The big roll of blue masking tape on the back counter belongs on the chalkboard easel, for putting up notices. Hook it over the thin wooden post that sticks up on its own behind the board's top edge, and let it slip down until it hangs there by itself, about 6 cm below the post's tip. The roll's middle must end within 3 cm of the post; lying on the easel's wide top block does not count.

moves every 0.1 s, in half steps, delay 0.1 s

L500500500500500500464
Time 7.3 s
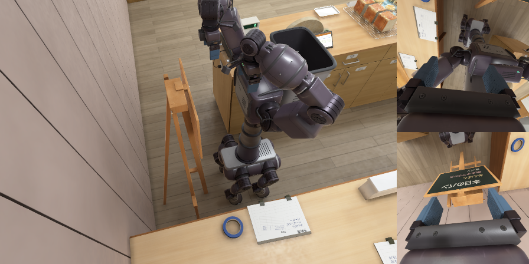C555 R504671472500600499522500402094e517658551 L539679429500600500479500598094e603677391

L499510489
L500526473499496502500
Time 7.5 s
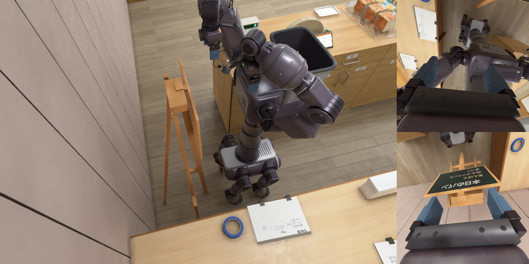C555 R504671472500600499522500402094e517658551 L539679429500600500479500598094e603677391

L499544452499494504500
L499558437499494504500
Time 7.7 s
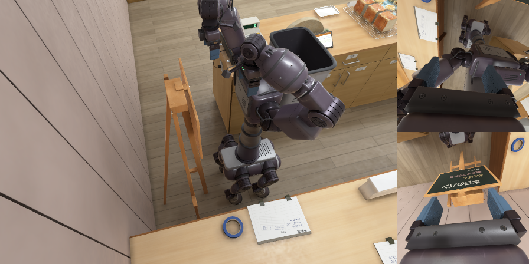C555 R504671473500600499522499402094e517658551 L539682426499600500477500597082e603678388

L500570429499492504500
L498576427498490506500
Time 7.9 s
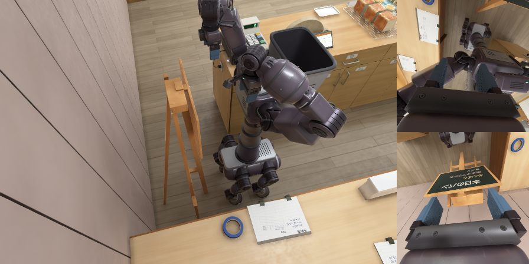C555 R504671472499600499522500402094e517658551 L539689418498600499474500597058e604684381

L497572430498492506500
L498562437499494504500
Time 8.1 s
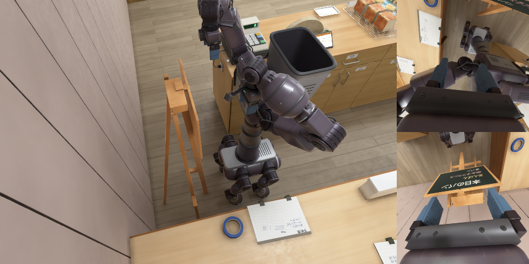C555 R504671472500600499522500402094e517658551 L539698411495600499471500596058e604692372

L499554446499494504500e486572440
L500542458499494504500e495554461
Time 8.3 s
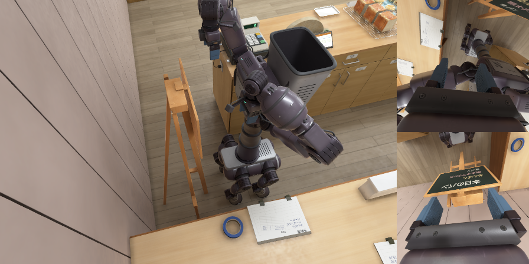C555 R504671472499600499522500402094e517658551 L538704404494600498469500595058e602700364

L500530473e502534480
L500522479498496499500e505522489
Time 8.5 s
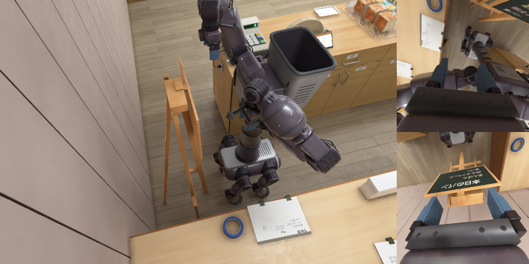C555 R504671472500600500522500402094e517658551 L538709400493600498467499594058e601707359

L501520482e509518492
L499520481499498502500e516514496
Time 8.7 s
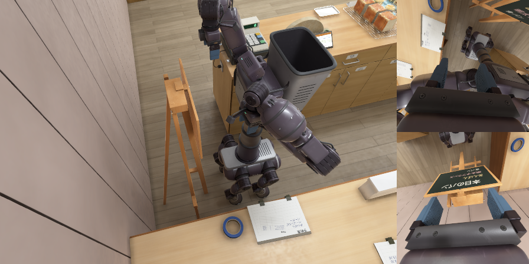C555 R504671472500600499522500402094e517658551 L538711398493600497465500594058e602710357

L499520481e525510501
L502520480499498502500e536502513
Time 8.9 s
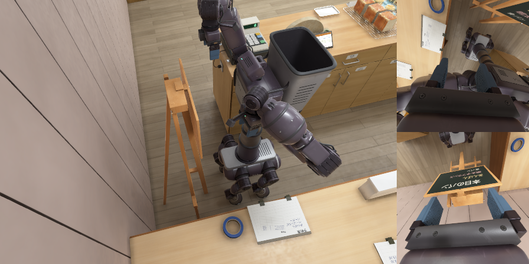C555 R504671472500600499522500402094e517658551 L538713396492600497465500594058e603711357

L500524477499496502500e549492525
L499542462499494504500
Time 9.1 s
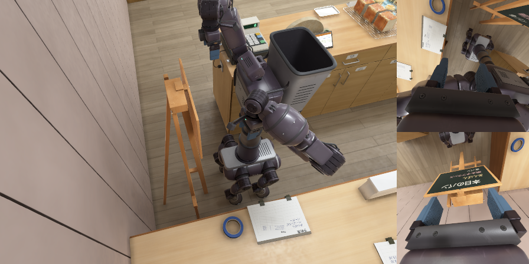C555 R504671472500600499522500402094e517658551 L538715394492600497464500593058e607712358

L496564443498492506500
L497578430498490506500
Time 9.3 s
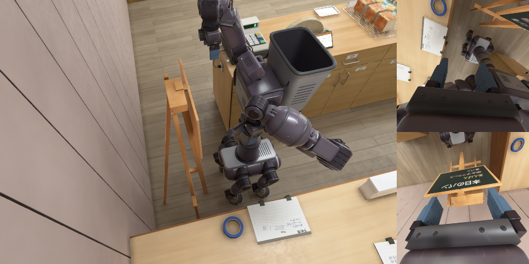C555 R504671472500600499522500402094e517658551 L537721389491599496462500593058e614710362

L498582429496490505500
L495584430496490505500
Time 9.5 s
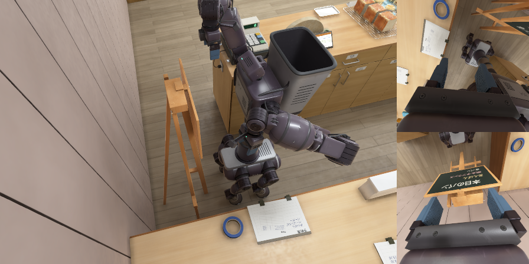C555 R504671472499600499522500402094e517658551 L537730382489599495459500591058e622710366

L493586431496492505500
L493586431496492505500
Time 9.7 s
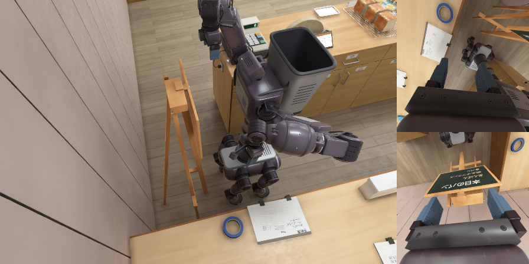C555 R504671472500600499522500402094e517658551 L536739374487599494456500590058e627711370

L493586431496490505500
L492588433496490505500
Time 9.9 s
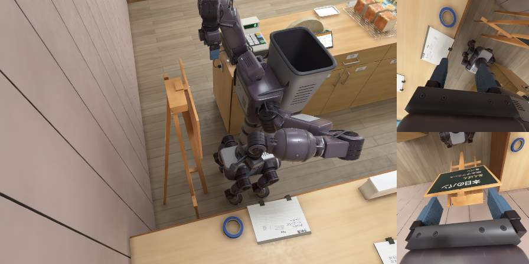C555 R504671472500600499522500402094e517658551 L536748367486599493453500588058e629711372

L491590437496490505500
L491590439496490505500
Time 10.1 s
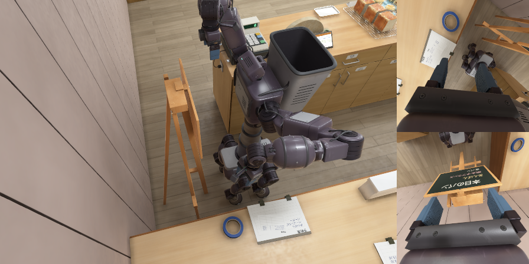C555 R504671472499600499522500402094e517658551 L535758360484598491450500587058e629710372

L490592441496490505500
L488594442496490505500
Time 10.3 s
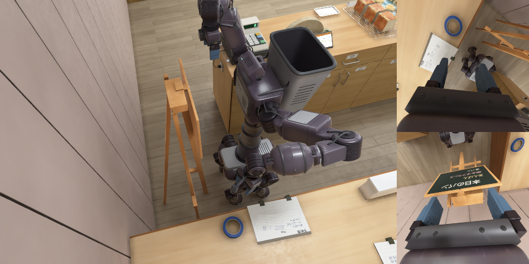C555 R504671472499600499522500402094e517658551 L534768353483598490447500585058e628710371

L487596446494490505500
L485596450494490505500
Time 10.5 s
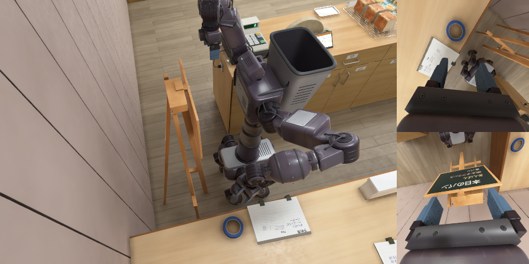C555 R504671472499600499522500402094e517658551 L533778347482598488444500583058e625710369

L485598452496490505500
L483600458496490505500
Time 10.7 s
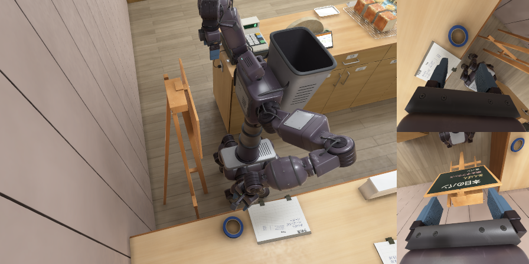C555 R504671472499600499522500402094e517658551 L532786343481597486442500581058e621710366

L481602463494490505500
L477604471494490505500
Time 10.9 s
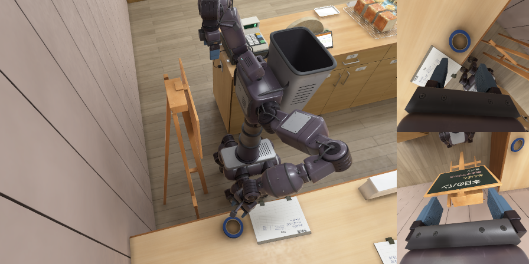C555 R504671472499600499522500402094e517658551 L530799338479596484438500579058e616712362

L476606476496490505500
L475606486496490505500
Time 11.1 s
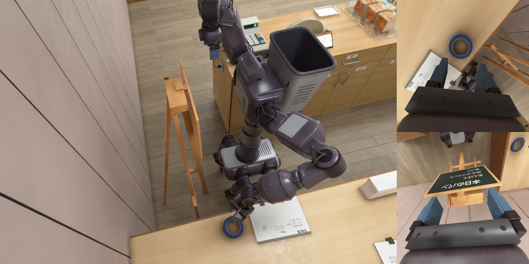C555 R504671472499600499522500402094e517658551 L527811335478596481436500576058e610715357

L472606496497490503500
L469606508497490503500
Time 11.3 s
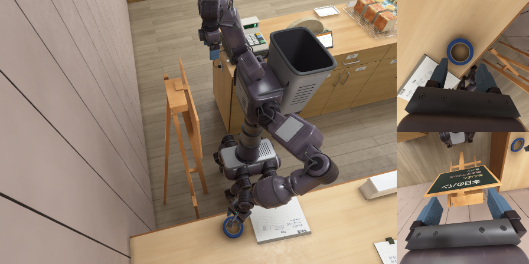C555 R504671472499600499522500402094e517658551 L525822334477595479433500574058e603720353

L468602518497490503500
L471588527497494503500
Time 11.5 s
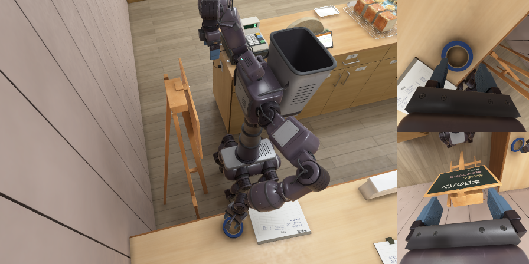C555 R504671472499600499522500402094e517658551 L521833335477595477430500572058e596726348

L476570533
L481550528
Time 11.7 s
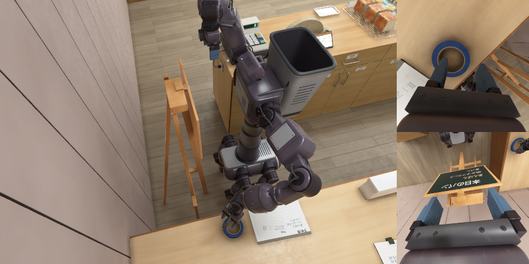C555 R504671472500600499522500402094e517658551 L518842338476594476429500570058e590733345

L486532521
L493516510
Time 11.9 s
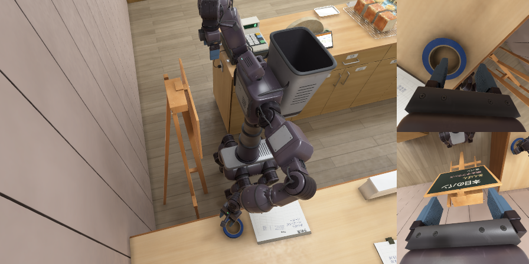C555 R504671472499600499522500402094e517658551 L516847340476594476429500570058e586738344

L499506504
hold
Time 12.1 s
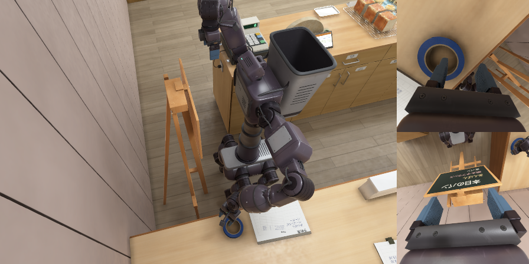C555 R504671472500600499522500402094e517658551 L516849341476594476429500570058e585740344

hold
hold
L500518500
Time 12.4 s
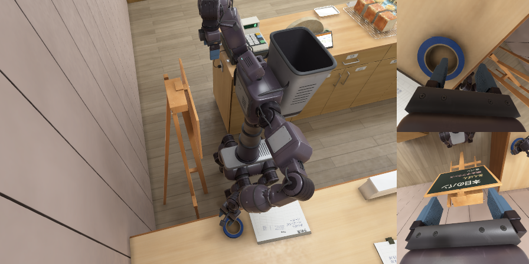C555 R504671472499600499522500402094e517658551 L516849341476594476429500570058e585740343

L502538501
L504548499
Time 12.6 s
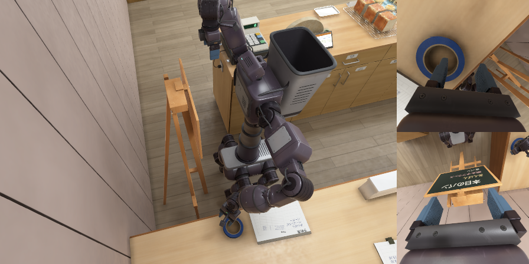C555 R504671472499600499522500402094e517658551 L516851342476594476429500570058e584741343

L504546499
L502538501e482522497
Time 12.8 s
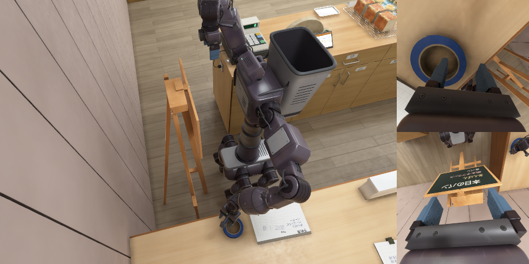C555 R504671472500600500522500402094e517658551 L516857341476594476429500570058e582744343

L502528501
L500514500
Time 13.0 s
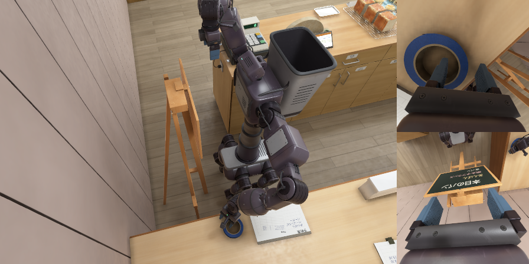C555 R504671472499600500522500402094e517658551 L517860341476594476429500570058e581747342

hold
hold
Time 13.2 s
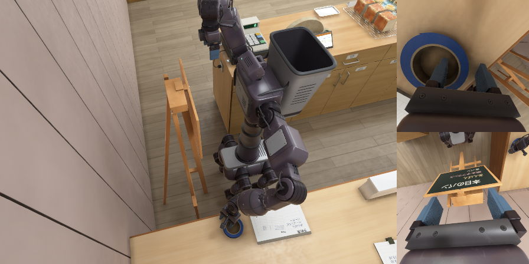C555 R504671472499600500522500402094e517658551 L517862341476594476429500570058e580748342

hold
L500500500500500500460
L500500500500500500460
L500500500500500500460
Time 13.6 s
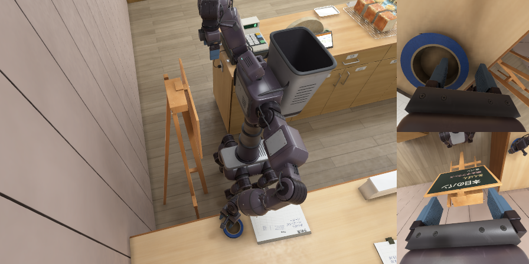C555 R504671472500600499522500402094e517658551 L517862341476594476429500570058e580748342

hold
L500500500500500500460
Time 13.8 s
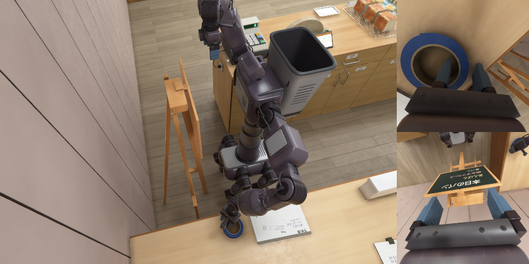C555 R504671472499600499522500402094e517658551 L517862341476594476429500570037e580748342

L500500500500500500470
hold
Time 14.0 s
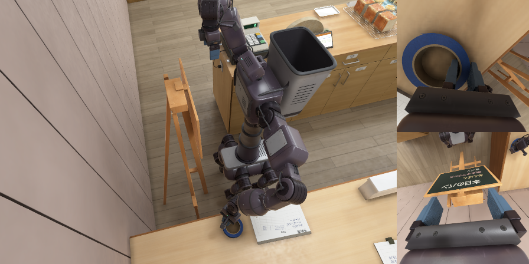C555 R504671472500600499522500402094e517658551 L517861341476594476429500570023e580748342

hold
hold
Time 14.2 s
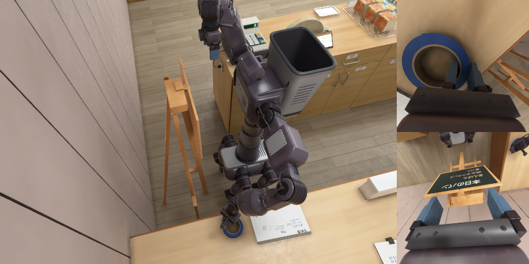C555 R504671472500600499522500402094e517658551 L517861341476594476429500570023e580748342

hold
R499500498498504499500 L500492500
R495502494497510497500 L500478500
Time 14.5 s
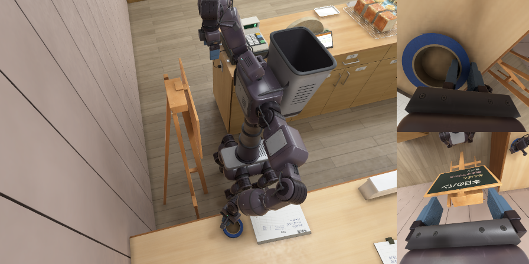C555 R504671472500600499522500402094e517658551 L517861341476594476429500570022e580748342

R492504493495518494500 L498460499
R488506490493526494500 L498446501
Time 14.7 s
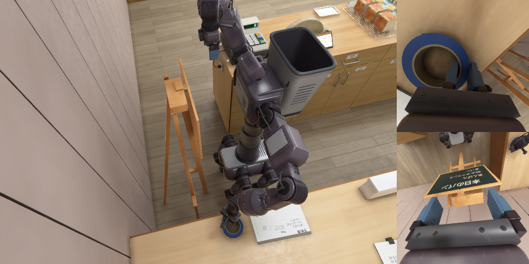C555 R503671472500600498519498402094e517658551 L517859341476594476429500570022e581747342

R487506488490530491500 L496434505502500501500
R486506485490532491500 L493424508506500502500
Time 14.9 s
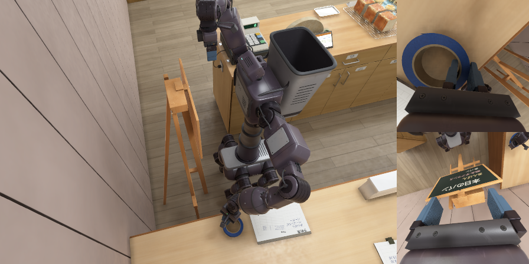C555 R502671471502600496509496401094e517658551 L516854341476594476429500570022e583743343

R484506485491534489500e502502501 L491418510513500504500
R484508483489534488500 L488416511521500506500
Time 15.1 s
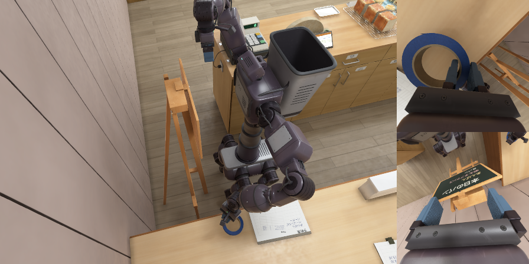C555 R501672469505600492497492400094e516659551 L516846342475594478429498570022e586738344

R486508483489534488500 L488418513525500507500
R486506485489532486500 L487418515527500506500
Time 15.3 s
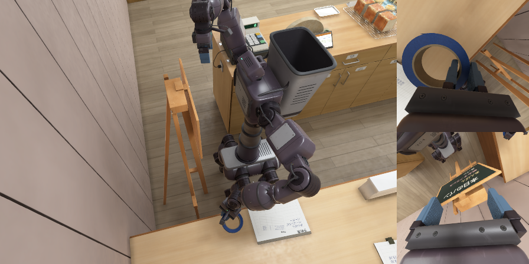C555 R499673467508599487484488402094e516659551 L515837344473595485429491570022e590732346

R484506485489532486500e477510508 L484418518527500506500
R484506485487534486500e476510510 L482418520527500508500
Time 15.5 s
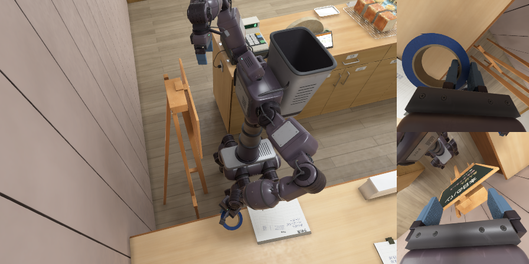C555 R497673466511598482471485405094e515659551 L514828345471596495429483568022e594728348

R484506485487532486500 L482418520527500508500
R486506485488532484500 L484418520527498508500
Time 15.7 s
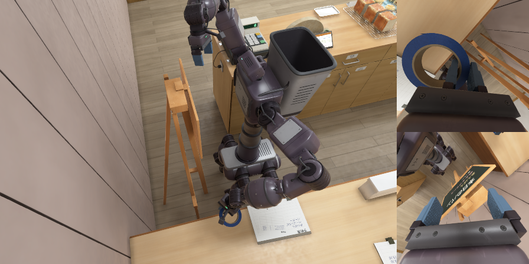C555 R495674464513596476459483410094e512660552 L512819347469595504430474566022e597724349

R486506483490532485500 L483418522527498508500
R484506483488532484500 L481420524527500508500
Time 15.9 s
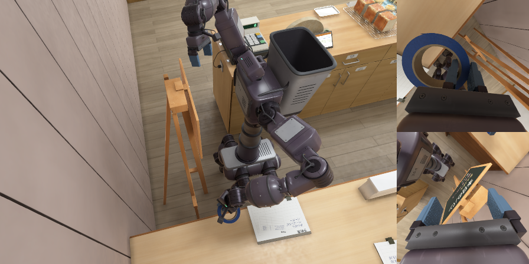C555 R494675462516594470447482417094e511661553 L510810350466593513430465563022e600722351

R482506482488532484500 L479420523529500508500
R484504485489532482500 L478420525529500508500
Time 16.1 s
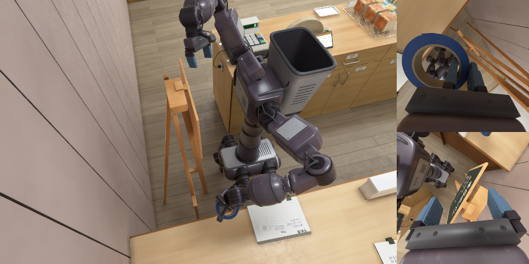C555 R492675460517592464437482425094e510661554 L508801352463590523431457559022e602720352

R484504485489530482500e500500508 L478420525527500508500
R484506485489530482500 L480420527527500508500
